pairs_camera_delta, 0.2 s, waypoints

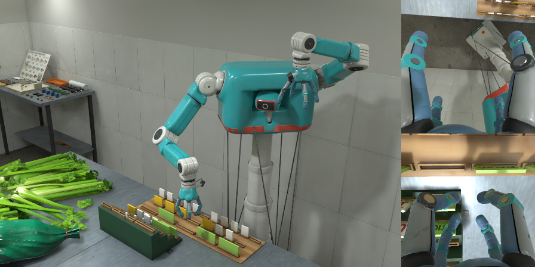R -48 334 1751, 1 95 32, 8 32 -94, 38, tips 0 -25 123, 26 0 123, 0 26 123, -26 0 123. L 362 -124 1564, -1 93 36, -99 4 -13, 126, tips 0 73 123, 73 0 123, 0 -73 123, -73 0 123. Base. Camera 1063, 1 -93 -36

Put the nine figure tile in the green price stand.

R: position x=+48 y=+13 z=-4 rotation rx=+0.6 ry=+0.0 rz=+0.0 grip=+1 thumb thumb_x=+0 thumb_y=+0 thumb_z=+0 index index_x=+0 index_y=+0 index_z=+0 middle middle_x=+0 middle_y=+0 middle_z=+0 ring ring_x=+0 ring_y=+0 ring_z=+0 | L: position x=+0 y=+0 z=+0 | base forward=+0 left=+0 turn_left=+0.0
